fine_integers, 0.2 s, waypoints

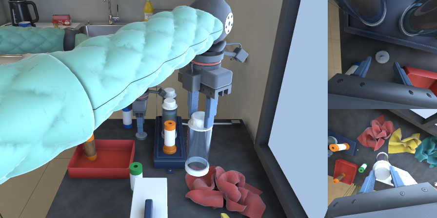R 875 -158 1103, 0 0 -100, 52 -85 0, 41. L 741 246 836, 0 -1 -100, -9 -100 1, 62. Camera 743 -679 1416, 8 87 -48, 100 -9 0
87464,-15845,110349,-30237,-8455,14,4054,74115,24621,83576,31327,-1467,-54,6210

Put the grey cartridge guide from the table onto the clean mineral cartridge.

87402,-15907,110439,-30220,-8450,4,3077,74125,24594,83176,31425,-1475,-18,6210
